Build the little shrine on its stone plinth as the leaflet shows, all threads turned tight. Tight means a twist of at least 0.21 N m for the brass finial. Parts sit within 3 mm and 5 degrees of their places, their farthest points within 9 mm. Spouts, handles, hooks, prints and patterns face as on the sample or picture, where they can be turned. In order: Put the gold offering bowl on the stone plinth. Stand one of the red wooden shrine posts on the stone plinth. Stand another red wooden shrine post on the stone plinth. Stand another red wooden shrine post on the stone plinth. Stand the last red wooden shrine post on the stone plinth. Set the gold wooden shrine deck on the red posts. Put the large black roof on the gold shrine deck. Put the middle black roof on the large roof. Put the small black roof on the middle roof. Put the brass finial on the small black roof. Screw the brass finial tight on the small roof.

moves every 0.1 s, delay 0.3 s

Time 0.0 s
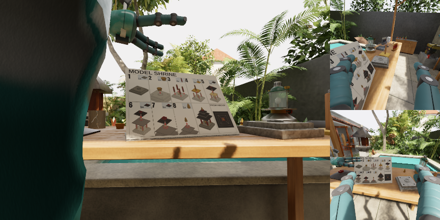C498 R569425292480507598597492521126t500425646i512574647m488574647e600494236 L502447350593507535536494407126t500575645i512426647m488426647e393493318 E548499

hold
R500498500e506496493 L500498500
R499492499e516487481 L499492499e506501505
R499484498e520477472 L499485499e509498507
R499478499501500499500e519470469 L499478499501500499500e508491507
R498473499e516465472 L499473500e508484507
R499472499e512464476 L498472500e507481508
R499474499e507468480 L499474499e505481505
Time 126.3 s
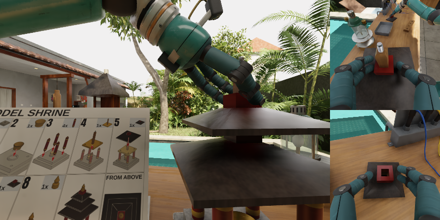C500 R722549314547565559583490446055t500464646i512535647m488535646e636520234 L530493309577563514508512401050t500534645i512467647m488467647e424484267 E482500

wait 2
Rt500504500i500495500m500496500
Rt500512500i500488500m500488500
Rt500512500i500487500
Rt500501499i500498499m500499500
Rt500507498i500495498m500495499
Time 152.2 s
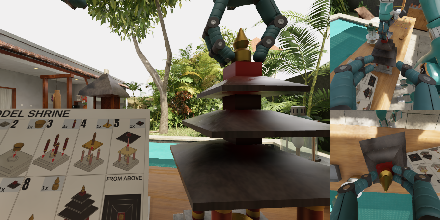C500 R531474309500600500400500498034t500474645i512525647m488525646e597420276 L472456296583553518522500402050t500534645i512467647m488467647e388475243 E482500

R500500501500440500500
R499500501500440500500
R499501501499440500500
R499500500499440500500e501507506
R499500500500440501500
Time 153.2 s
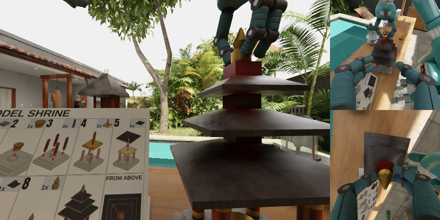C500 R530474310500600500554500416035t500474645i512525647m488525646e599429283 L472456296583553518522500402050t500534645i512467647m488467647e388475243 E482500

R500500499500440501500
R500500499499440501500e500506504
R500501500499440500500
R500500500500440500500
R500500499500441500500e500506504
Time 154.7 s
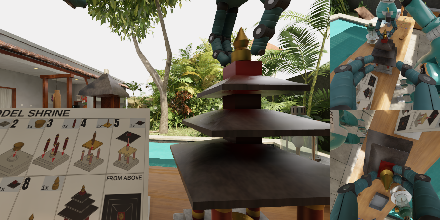C500 R531474309500600500455500589034t500474645i512525647m488525646e599441291 L472456296583553518522500402050t500534645i512467647m488467647e388475243 E482500

Rt500511495i500491496m500491496
Rt500518492i500485494m500485494
R500499500500507500500t500518492i500485494m500484494
R500499500500519500500t500519491i500483494m500483494
R499499500500534500500t500516493i500486495m500485495e501493496
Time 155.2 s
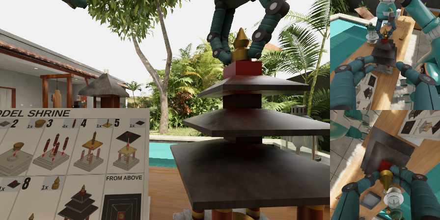C500 R531475309500600500450500587020t500482644i512518646m488520646e599441291 L472456296583553518522500402050t500534645i512467647m488467647e388475243 E482500

R499499499501548500500t500512495i500489497m500489497
R499499499501556500500
R499499500500560500500e501491494
R499499500500560500500
R499499500500560499500
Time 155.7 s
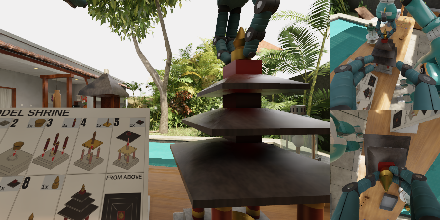C500 R531474309500600500505500600019t500482644i512518646m488519646e599438289 L472456296583553518522500402050t500534645i512467647m488467647e388475243 E482500

R500500500500561499500
R500499500500560500500t500514495i500488496m500488496e500491494
R500499500501560500500t500513495i500489496
R500500500501560499500t500515494i500487495m500487495
R500500500500560499500t500513495i500489496m500489496e498491495
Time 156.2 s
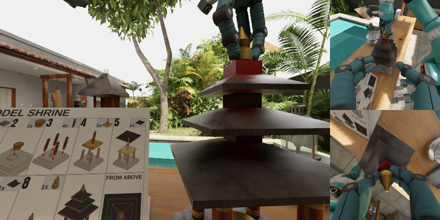C500 R530474310500600500592500540019t500482644i512518646m488519646e599434286 L472456296583553518522500402050t500534645i512467647m488467647e388475243 E482500

R500500500500561500500
R500500500501561500500t500515494i500487496m500487496
R500499500501560499500t500517493i500486495m500486495e499491494
R500500500500560499500t500519491i500484494m500484494
R500500500500560500500
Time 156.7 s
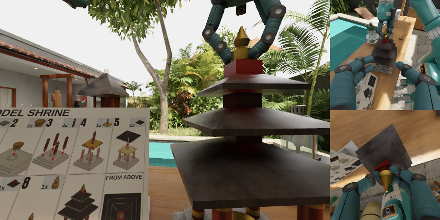C500 R531474310500600500569500427019t500482644i512517646m488519646e599430284 L472456296583553518522500402050t500534645i512467647m488467647e388475243 E482500

R500500500500561500500t500514495i500489496m500489496e499491494
R501500499500560500500t500515494i500488495m500488496
R500500499501560499500t500514495i500488496
R500500499500560499500t500513495i500489497m500489497e498491493 Le499501500
R500500499500560499500t500514494i500489496m500489496
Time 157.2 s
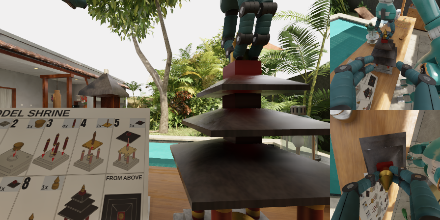C500 R531475310500600500475500403019t500482645i512517646m488519646e599426280 L472456296583553518522500402050t500534645i512467647m488467647e388475242 E482500

R500500499500560500500i500490496
R500500499501554500500t500513495e500492492
R500500499501542500500
R500500499500527499500
R500500500500511500500
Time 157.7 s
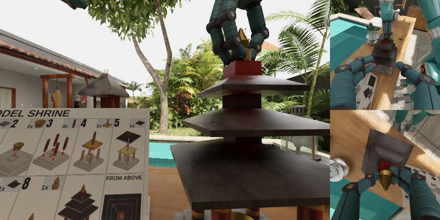C500 R531475310500600500403500477019t500482645i512517646m488518646e598421277 L472456296583553518522500402050t500534645i512467647m488467647e388475243 E482500

R500500500500503500500t500515494i500489496
Rt500514495i500490497m500490497
hold
Rt500507497i500495498m500495498
Rt500500499i500499500m500499500
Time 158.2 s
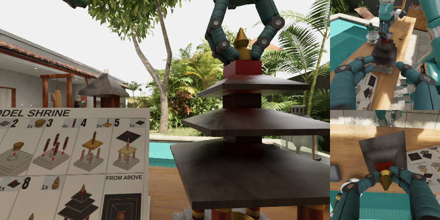C500 R531475310500600500401500510021t500481645i512517646m488519646e597420276 L472456296583553518522500402050t500534645i512467647m488467647e388475243 E482500

Rt500498500i500501500m500501500
Rt500498500i500503500m500502500
Rt500497500i500504500m500504500
Rt500495500i500506500m500505500
Ri500506500m500505500
Ri500504500m500502500
Rt500498501m500501500
hold
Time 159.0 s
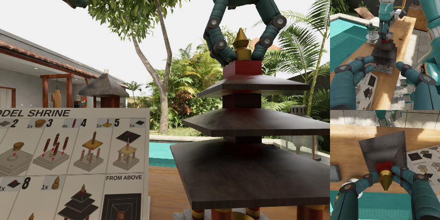C500 R531475310500600500401500510033t500475645i512524646m488525646e598420276 L472456296583553518522500402050t500534645i512467647m488467647e388475243 E482500

R500499500500493500500
R500499500500481500500
R500499501500466500500
R500499501499452501500e503507505
R500500501499444501500
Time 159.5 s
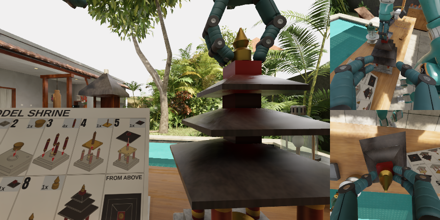C500 R531475310500600500400500498035t500473646i512525647m488525646e598421276 L472456296583553518522500402050t500534645i512467647m488467647e388475243 E482500

R500500501500441500500
R499500500500440500500e501507506
R499500500500440500500
R499500500500440501500
R499501500499440501500e500507506
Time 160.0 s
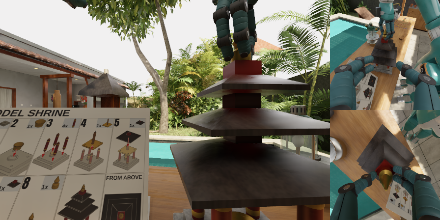C500 R531474310500600500458500409035t500473646i512525647m488525646e599425280 L472456296583553518522500402050t500534645i512467647m488467647e388475243 E482500

R499500500499440500500
R499499500500439500500
R499500500500440501500
R500500499500440500500e501506504
R500500499500440500500
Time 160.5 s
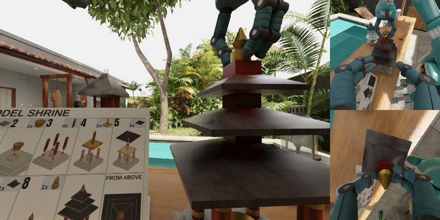C500 R530474310500600500563500422035t500473646i512525647m488525646e599429283 L472456296583553518522500402050t500534645i512467647m488467647e388475243 E482500

R499500499500440500500
R500501499499440500500e500507505
R500500499499441501500
R501500499499440501500
R501500500500439500500e500508505
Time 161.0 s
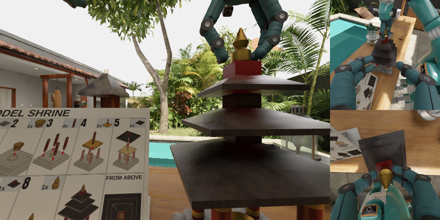C500 R530474309500600500598500521035t500473646i512525647m488525646e599433286 L472456296583553518522500402050t500534645i512467647m488467647e388475243 E482500

R500500500500440500500
R500500499499440500500
R501501500499441501500e500507504
R501500501500440501500
R501499500500446501500
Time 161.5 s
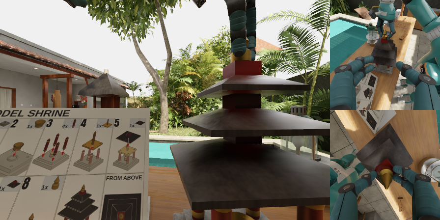C500 R531475309500600500524500597035t500473646i512525647m488525646e599438289 L472456296583553518522500402050t500534645i512467647m488467647e388475243 E482500

R501500500499459500500
R501500500500474500500t500509500i500492500m500492500
R500500500500488500500t500503499i500498500m500499500
Rt500510497i500493498m500493498
Rt500505500i500495500m500495500
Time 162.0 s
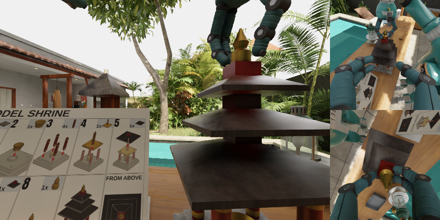C500 R531474309500600500451500587028t500477646i512522647m488522647e599442291 L472456296583553518522500402050t500534645i512467647m488467647e388475242 E482500

Rt500503501i500500501m500496501
Rt500502499i500497499m500499499
Rt500511495i500490496m500492497
Rt500519491i500484494m500486494
R500500500500507500500t500519491i500484494m500485494
R500500500500519500500t500520491i500483494m500485494e501495497
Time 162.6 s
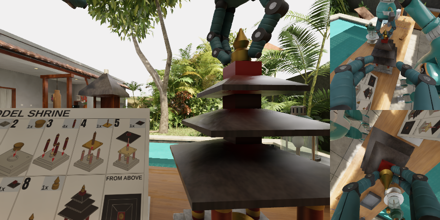C500 R531474309500600500450500587021t500481645i512520646m488519646e599442291 L472456296583553518522500402050t500534645i512467647m488467647e388475243 E482500

R499500500500533500500m500485495
R499500500501548500500
R499500500501557499500e500491495
R499500500500559499500
R499500500500560500500
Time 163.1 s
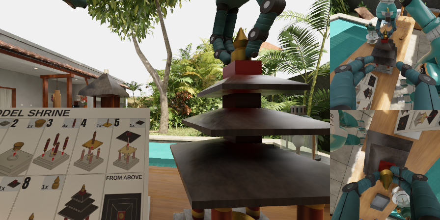C500 R531474309500600500484500599019t500482644i512519646m488518645e599439290 L472456296583553518522500402050t500534645i512467647m488467647e388475243 E482500

R500500500500560500500e501490493
R500500501500560500500
R500500501501560499500
R500500501501560499500
R500500500500560500500e500491494
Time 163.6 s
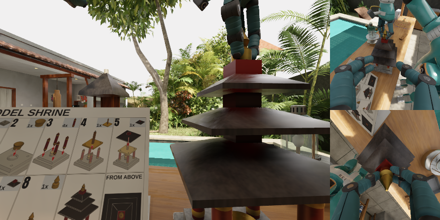C500 R530474309500600500581500559019t500483644i512519646m488518646e599435287 L472456296583553518522500402050t500534645i512467647m488467647e388475242 E482500

R501500500500560500500
R501500500500561500500
R501500500501561499500
R501500500501560499500e499490493
R501500499500560499500
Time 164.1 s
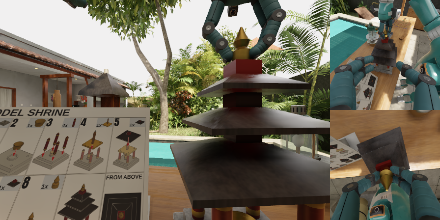C500 R530474310500600500583500444019t500483644i512519646m488518646e599431284 L472456296583553518522500402050t500534645i512467647m488467647e388475243 E482500

R501500499500560500500
R500500500500560500500e499492495
R500500500500560499500
R500500499501560499500
R500500499501560500500e499491492 Le499500500
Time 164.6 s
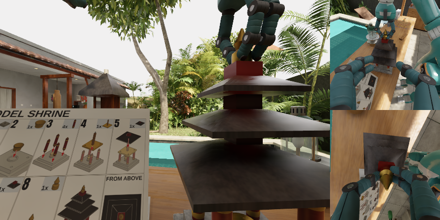C500 R531475310500600500498500400019t500482644i512519646m488518646e599427281 L472456296583553518522500402050t500534645i512467647m488467647e388475242 E482500

R500500498500560500500
R500500498500560499500
R500500499500553499500
R500500499500542500500e498492493
R500500499501527500500
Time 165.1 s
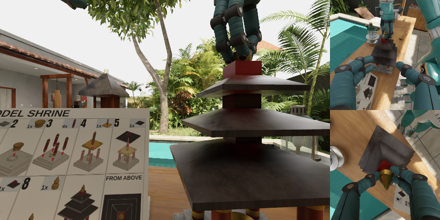C500 R531475310500600500409500458019t500482644i512519646m488518646e598422277 L472456296583553518522500402050t500534645i512467647m488467647e388475242 E482500

hold
R499500500500502500500
hold
hold
Rt500510497i500492498m500493498
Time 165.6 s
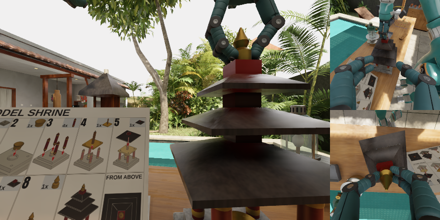C500 R531474310500600500400500510019t500482644i512519646m488518646e598420275 L472456296583553518522500402050t500534645i512467647m488467647e388475243 E482500

Rt500499500i500499500m500499500
Rt500499500i500501500m500501500
Rt500498500i500503500m500503500
Rt500498500i500504500m500504500
Rt500497500i500504500m500504500
Ri500502500
Rt500498500i500501500m500502500
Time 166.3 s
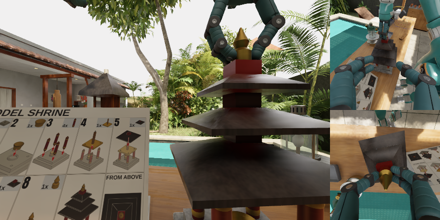C500 R531474310500600500400500510026t500479645i512522646m488521646e597420276 L472456296583553518522500402050t500534645i512467647m488467647e388475243 E482500

Rt500498500i500501500m500502500
Rt500498500
R500500500500494500500t500498500i500501500
R500500500500482500500i500501500
R501500501500467500500
R501500501499452500500m500501500
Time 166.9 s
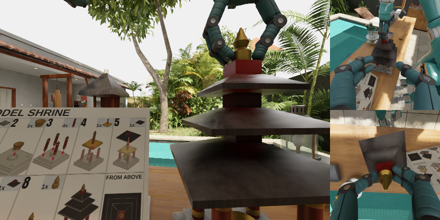C500 R531474310500600500400500506033t500475645i512524646m488524646e598420276 L472456296583553518522500402050t500534645i512467647m488467647e388475243 E482500

R500500501499444500500
R499500501500441501500e501507506
R499500501500440501500
R499500500500439500500
R499501500500440500500e500507506
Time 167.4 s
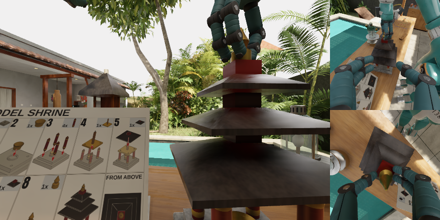C500 R531474310500600500430500428034t500474645i512525646m488525646e599424279 L472456296583553518522500402050t500534645i512467647m488467647e388475243 E482500

R499500500499440501500
R499499500499440500500
R500500500500440500500
R499501499500440501500e501506504
R499500499500441501500
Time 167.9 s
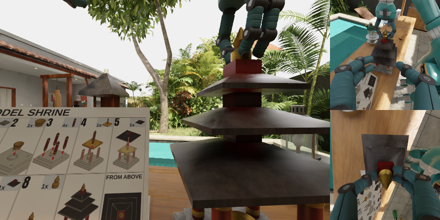C500 R531474310500600500534500406034t500474645i512525646m488525646e599428283 L472456296583553518522500402050t500534645i512467647m488467647e388475243 E482500

R499499499500440500500
R500501500499440500500
R500501500499440500500e500507505
R500500499500441501500
R501499498500440501500
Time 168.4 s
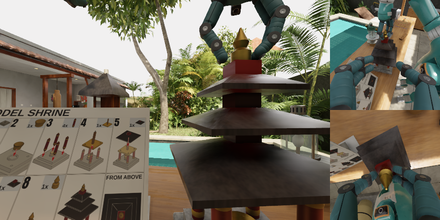C500 R530474310500600500600500500034t500474645i512525646m488525646e599433286 L472456296583553518522500402050t500534645i512467647m488467647e388475243 E482500

R501500499500440500500e500508505
R501500500500440500500
R500500500499440500500e500505503
R500501500499440500500
R501500500500440500500
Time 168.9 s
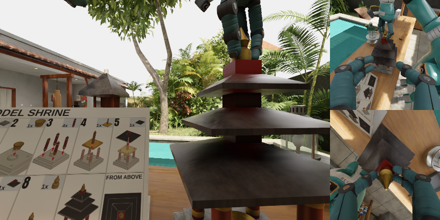C500 R531474309500600500545500589034t500474645i512525646m488525646e599437288 L472456296583553518522500402050t500534645i512467647m488467647e388475243 E482500

R502500500500447500500
R501500500499458500500
R500500500499473500500t500507500i500492500m500493500e500502501
R499500500500488500500t500511500i500489500m500489500
Rt500505500i500496500m500496500
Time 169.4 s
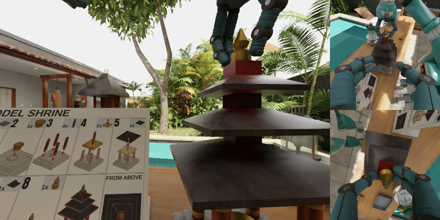C500 R531475309500600500459500591034t500474645i512525646m488525646e599441291 L472456296583553518522500402050t500534645i512467647m488467647e388475242 E482500

Rt500505498i500496498m500497499
Rt500512495i500489496m500492497
Rt500520490i500483493m500485494
R500500500500507500500t500519491i500484494
R500500500500519500500t500520491i500483494m500485495
R499499500500534500500t500514495i500487496m500490497
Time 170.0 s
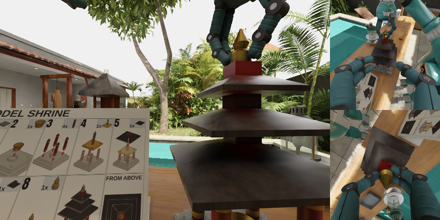C500 R531475309500600500450500587021t500481644i512519646m488518646e599441291 L472456296583553518522500402050t500534645i512467647m488467647e388475242 E482500

R499499500500548500500t500513495i500488496m500491497
R499500500500557500500e502491494
R499500500501560500500t500514495
R499500500501560499500
R499500500500560499500e499491495
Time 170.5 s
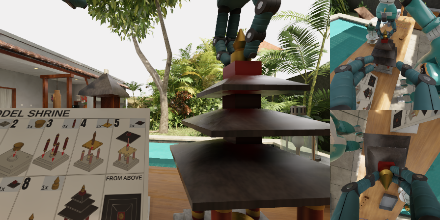C500 R531475309500600500516500599020t500481644i512519646m488518646e599439289 L472456296583553518522500402050t500534645i512467647m488467647e388475242 E482500

R500500501500560500500
R500500501501561500500
R500500501501560500500e500491494
R500500501500560499500
R500500500500560499500
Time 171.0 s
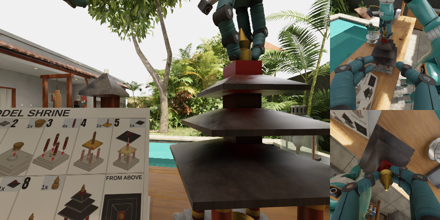C500 R530475309500600500592500540020t500481645i512519646m488518646e599434287 L472456296583553518522500402050t500534645i512467647m488467647e388475242 E482500

R500500500500560500500
R501500500501559500500e501491493
R501500500500560499500
R501500500500561499500
R501500500500561499500t500515494i500487496m500490497e499491494
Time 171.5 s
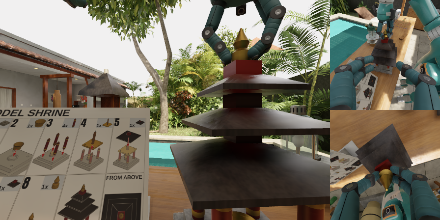C500 R530475310500600500569500428020t500481645i512519646m488518646e599430283 L472456296583553518522500402050t500534645i512467647m488467647e388475242 E482500

R501500499501560500500t500514495i500488496m500491497
R501500499501560500500
R501500499500561499500t500515494i500487496m500490497e498492495
R500500499500560499500t500517493i500485495m500488496 Le501503502
R500500499500560500500t500520491i500484494m500487495e497490492
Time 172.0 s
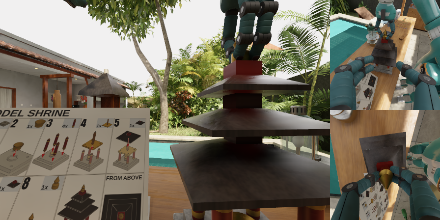C500 R531475310500600501466500406021t500481645i512519646m488518646e599426280 L472456296583553518522500402050t500534645i512467647m488467647e388475242 E482500

R500500499500560500500t500518492i500485494m500488496
R500500498501553500500t500519492i500484494m500488496
R500500499500541500500t500514495i500488496m500492498
R500500499500527500500t500515494m500491497
R500500499500512500500t500517493i500486495m500489496
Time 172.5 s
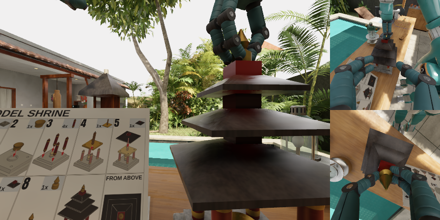C500 R531475310500600500403500477020t500481645i512518646m488517646e598422277 L472456296583553518522500402050t500534645i512467647m488467647e388476243 E482500

Rt500515494i500487496m500490497
Rt500517493i500486495m500489496
Rt500520492i500484494m500487496
Rt500510496i500492497m500493498
Rt500499500i500499500m500500501
